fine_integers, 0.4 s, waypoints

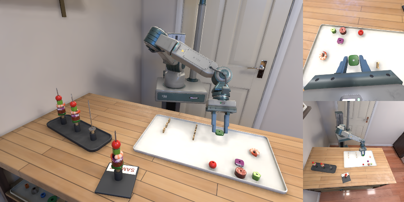R 654 155 75, 57 -4 -82, -6 -100 0, 35. Camera 1259 -88 471, -90 -5 -42, -7 100 3
65436,15520,7544,29756,-881,9407,3514

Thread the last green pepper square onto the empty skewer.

65940,6107,12073,28871,-4120,9132,3359
